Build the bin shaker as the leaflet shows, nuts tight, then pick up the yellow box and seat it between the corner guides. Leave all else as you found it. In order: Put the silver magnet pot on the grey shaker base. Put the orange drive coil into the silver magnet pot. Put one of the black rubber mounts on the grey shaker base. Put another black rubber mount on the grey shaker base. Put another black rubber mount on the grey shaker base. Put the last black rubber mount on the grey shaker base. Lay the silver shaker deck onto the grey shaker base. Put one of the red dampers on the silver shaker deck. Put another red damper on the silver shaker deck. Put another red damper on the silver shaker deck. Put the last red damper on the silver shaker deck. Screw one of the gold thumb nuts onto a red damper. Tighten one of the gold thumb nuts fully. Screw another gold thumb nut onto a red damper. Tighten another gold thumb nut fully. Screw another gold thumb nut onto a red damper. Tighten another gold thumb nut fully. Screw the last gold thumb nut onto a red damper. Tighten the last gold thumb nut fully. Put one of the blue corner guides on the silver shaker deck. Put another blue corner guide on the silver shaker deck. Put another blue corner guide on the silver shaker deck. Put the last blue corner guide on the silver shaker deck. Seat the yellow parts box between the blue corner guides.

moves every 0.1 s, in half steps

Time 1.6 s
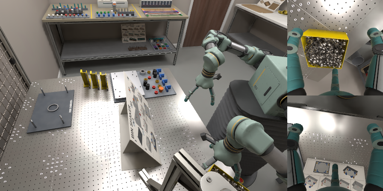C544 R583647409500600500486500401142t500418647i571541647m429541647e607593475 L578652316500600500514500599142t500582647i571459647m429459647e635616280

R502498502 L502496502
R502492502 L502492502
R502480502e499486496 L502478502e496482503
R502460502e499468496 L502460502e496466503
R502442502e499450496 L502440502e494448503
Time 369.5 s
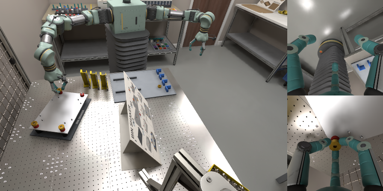C544 R377666432500600501410500457022t500481646i517508646m484510646e367594501 L614644540501600500520500402093t500555646i547473647m453473647e611601609

R501496504498644500500t500509497i486494494m512492494
R501496504498644500500t500510496i484493492m513491493
R501496504498646500500t500511495i482492491m515490492
R501496504500646498500
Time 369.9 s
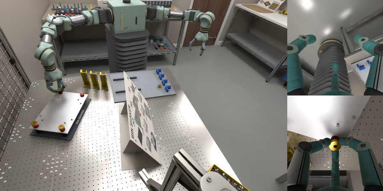C544 R377666432500600500404500528022t500481646i517509646m484510646e366595502 L614644540501600500520500402093t500555646i547473647m453473647e611601609

R501496504500646498500e505500495
R501496504500644498500m514490492
R501496504500644500500
R501496504500644500500
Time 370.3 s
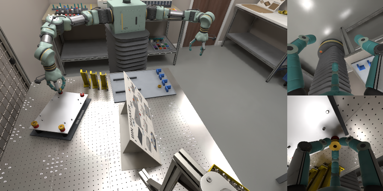C544 R377666432500600499465501594021t500481646i517509646m484510646e366595502 L614644540501600500520500402093t500555646i547473647m453473647e611601609

R501496504500646500500
R501496504500646500500
R500496502500646500500
R500496502500644500500t500512494i482494491
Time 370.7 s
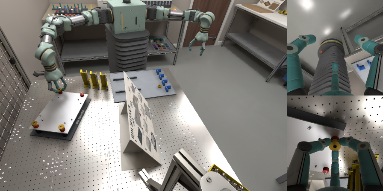C544 R377666432500600499536501593021t500481646i516508646m484509646e366596502 L614644540501600500520500402093t500555646i547473647m453473647e611601609

R500496502500644500500
R500496502500644500500
R500496502500646500500
R500496502500646500500
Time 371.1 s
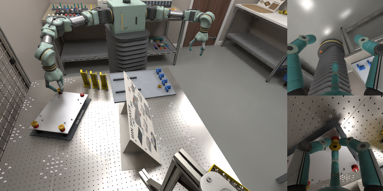C544 R377666432499600500597501526021t500481646i516509646m483510646e366597502 L614644540501600500520500402093t500555646i547473647m453473647e611601609

R500496502498646500500e507502495
R500496502498644500500
R500496502498644500500
R500496502500644498500
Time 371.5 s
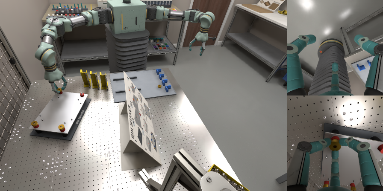C544 R377666432499600500585501447021t500481646i516509646m483509646e366598502 L614644540501600500520500402093t500555646i547473647m453473647e611601609

R500496502500646498500
R500496502500646500500
R500496502500646500500
R500496502500620500500t500506497i491496496m508496496
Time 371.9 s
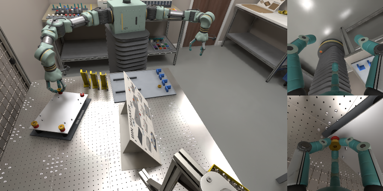C544 R377666432500600501527501404021t500481646i516509646m483509646e366599502 L614644540501600500520500402093t500555646i547473647m453473647e611601609

R498496502500578500500t500501500i500500501m501500500
R499496504500538500500t500499500i501501500m499501500
Rt500498500i502502500m498501500
Rt500497499i502502499m497501499
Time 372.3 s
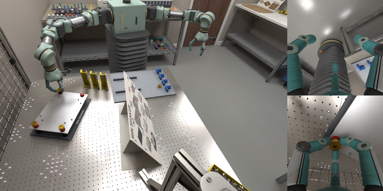C544 R377666432500600501493501400027t500479646i518511647m481511646e366600502 L614644540501600500520500402093t500555646i547473647m453473647e611601609

Rt500497500m497501500
Ri503502500
Rt500498500
R500496502500492500500t500498500i502501500m499501500
R500496502500454500500m499501500
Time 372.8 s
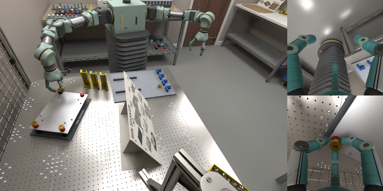C544 R377666433500600501493501400032t500476646i521512647m479512646e366600502 L614644540501600500520500402093t500555646i547473647m453473647e611601609

R500496502500410500500t500499501e509490496
R500498502498374500500
R500496502498360500500
R500498502500356500500
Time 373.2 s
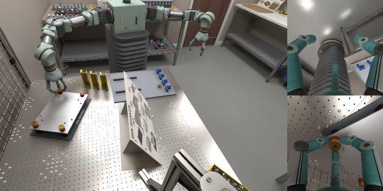C544 R377666432500600500551500414035t500474647i522513646m478513646e366598502 L614644540501600500520500402093t500555646i547473647m453473647e611601609

R501496504500354500500
R501498504500354500500
R501498504500354500500
R498496502500354502500
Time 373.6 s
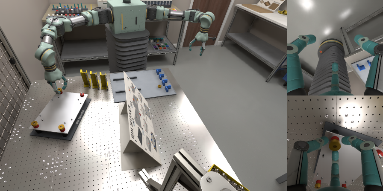C544 R377666433500600500598500480035t500474647i522513646m478513646e366598502 L614644540501600500520500402093t500555646i547473647m453473647e611601609

R500496502500354500500
R500496502498354500500
R500498502500354500500
R498496502500354500500
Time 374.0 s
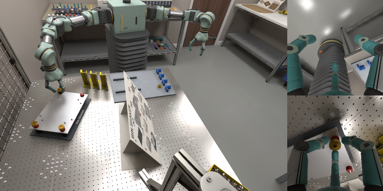C544 R377666432500600499586501550035t500474647i522513646m478513646e366597502 L614644540501600500520500402093t500555646i547473647m453473647e611601609

R500496502500354500500e509492494
R501496504500356500500
R501496504498356500500
R501498504498354500500
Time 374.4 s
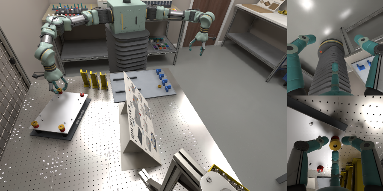C544 R377666432500600500521500598035t500474647i522513646m478513646e366596502 L614644540501600500520500402093t500555646i547473647m453473647e611601609

R498498502500354500500
R498498502500354500500
R500496502500354500500
R500496502500354500500
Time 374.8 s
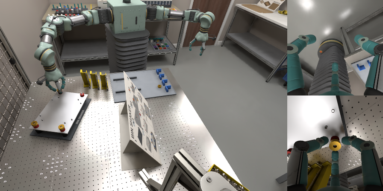C544 R377666432500600500441501581035t500474647i522513646m478513646e366596502 L614644540501600500520500402093t500555646i547473647m453473647e611601609

R500496502500354500500
R500496502500354500500
R501496504498354500500
R501496504498354500500e509490492
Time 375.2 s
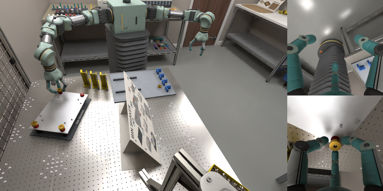C544 R377666432501600500400501500035t500474647i522513646m478513646e367595502 L614644540501600500520500402093t500555646i547473647m453473647e611601609

R499498504500354500500t500505500i497498500m503498500
R500496502500354500500t500506500i496498500m504498500
R500496502500362500500t500506499i496498500m504498500
R500496502500404500500t500506500i496498500m504498500
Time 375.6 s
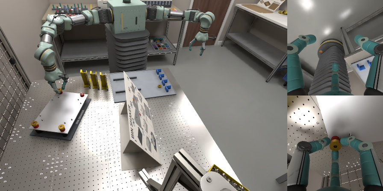C544 R377666432500600500432501426026t500480647i519511646m481511646e367594501 L614644540501600500520500402093t500555646i547473647m453473647e611601609

R498498502500458500500t500501500i496498500m499500500
R498498502500530500500t500501500i498499500m501499500
R498498502500588500500t500506497i494496497m507496497
R498498502500626500500t500510495i490494494m512493494
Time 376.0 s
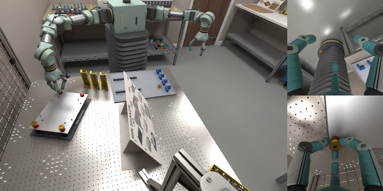C544 R377666432500600500439501420025t500480647i517510647m481511647e367594501 L614644540501600500520500402093t500555646i547473647m453473647e611601609

R499498504500640500500t500510495i489494494
R499496504500644500500t500511495i488494494m511493494
R499496504500644500500t500512495i487493494m512492494
R501496504500646500500t500513494i485493492m513491493
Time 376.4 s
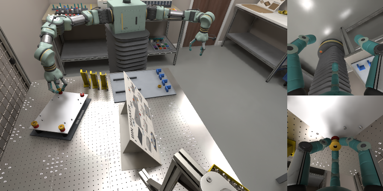C544 R377666432501600500400501497022t500482646i517509646m483510646e367595502 L614644540501600500520500402093t500555646i547473647m453473647e611601609

R501496504500646500500i484492492m514490493
R501496504500646500500
R501496504500646500500e506500497
R501496504500646500500
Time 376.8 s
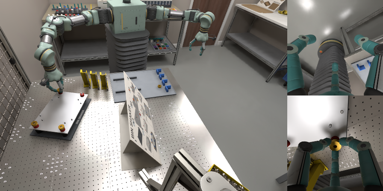C544 R377667432500600500431500572022t500482646i517509646m484510646e366596502 L614644540501600500520500402093t500555646i547473647m453473647e611601609

R501496504500644500500
R501496504500644500500
R501496504500644500500
R501496504500646500500
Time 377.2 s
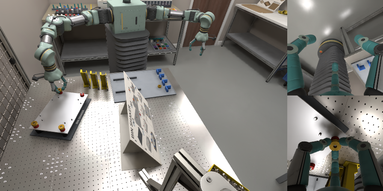C544 R377667432500600499506501600022t500482646i517509646m483510646e366596502 L614644540501600500520500402093t500555646i547473647m453473647e611601609

R501496504500646500500
R501496504500646500500
R501496504500646500500
R501496504500646500500
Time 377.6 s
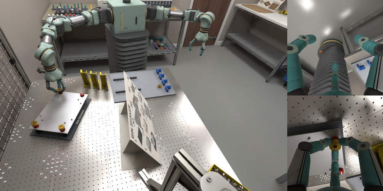C544 R377667432500600500571501570022t500482646i516509646m483510646e366597502 L614644540501600500520500402093t500555646i547473647m453473647e611601609

R503496504500646500500m513490492e509500494
R500496502500644500500
R500496502500644500500
R500496502500644500500
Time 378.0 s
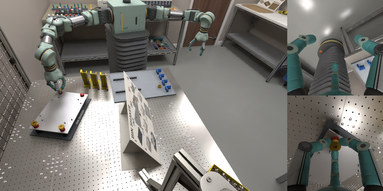C544 R377667433499600500599501485022t500482646i516509646m483509646e366597502 L614644540501600500520500402093t500555646i547473647m453473647e611601609

R500496502500646500500
R500496502500646500500
R500496502500646500500
R500496502500646500500
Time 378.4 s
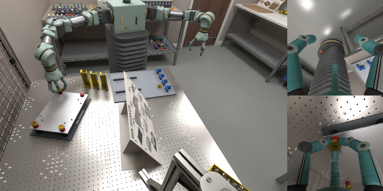C544 R377667433500600501563501423022t500482646i516509646m483509646e366599502 L614644540501600500520500402093t500555646i547473647m453473647e611601609

R500496502500638500500t500510495i489494494m510492494
R500496502498600500500t500504498i496498498m504497498
R498496502498558500500t500499500i501500500m500501500
Rt500498500i502501500m498501500
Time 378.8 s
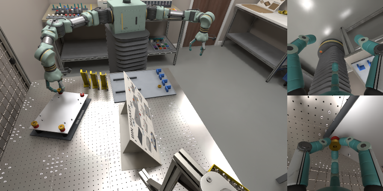C544 R377667432500600501498501400023t500480646i517509646m482509646e366600502 L614644540501600500520500402093t500555646i547473647m453473647e611601609

R501498504500508500500t500497500i502502500m497501500
R501498504t500497500i503503500m496502500
Rt500496500i503503500
hold
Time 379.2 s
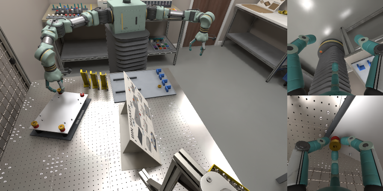C544 R377667432500600500491500400032t500476647i521512646m478512646e366600502 L614644540501600500520500402093t500555646i547473647m453473647e611601609

hold
R500496502500454500500
R500496502500408500500i501500500
R500496502500372500500e509490494
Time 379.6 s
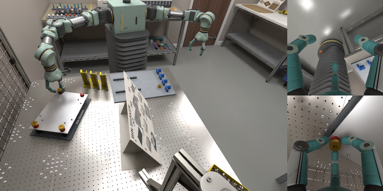C544 R377667432500600501512501401035t500474647i522513646m478512646e366600502 L614644540501600500520500402093t500555646i547473647m453473647e611601609

R500496502500360500500
R500496502500356500500
R501498504500356500500
R499498504500356500500
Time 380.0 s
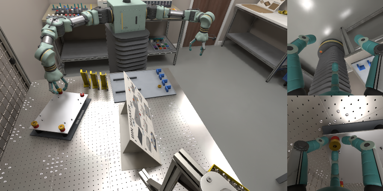C544 R377667432499600500580501440035t500474647i522513646m478512646e366598502 L614644540501600500520500402093t500555646i547473647m453473647e611601609

R498498502500356500500
R498496502498356500500
R500496502498356500500
R501496504500356500500
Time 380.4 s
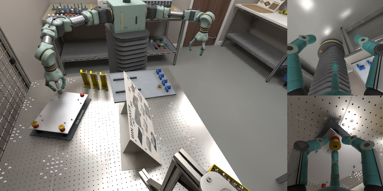C544 R377667432499600500600501508035t500474647i522513646m478512646e366597502 L614644540501600500520500402093t500555646i547473647m453473647e611601609

R501496504500356502500
R500496502500356502500
R500496502500356500500
R500498502500356500500e509490496
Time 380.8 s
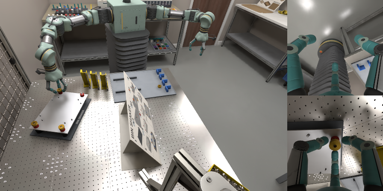C544 R377667432499600500554501584035t500474647i522513646m478512646e366597502 L614644540501600500520500402093t500555646i547473647m453473647e611601609

R500498502500356500500
R498496502498356500500
R500494502500356500500
R499496504500356500500
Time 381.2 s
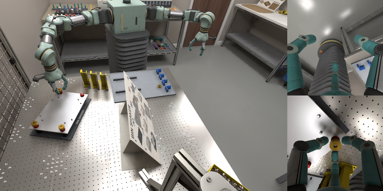C544 R377667432500600499484501599035t500474647i522513646m478512646e366595502 L614644540501600500520500402093t500555646i547473647m453473647e611601609

R501498504500354500500
R500498502500354500500
R500496502500356500500
R500496502500356500500
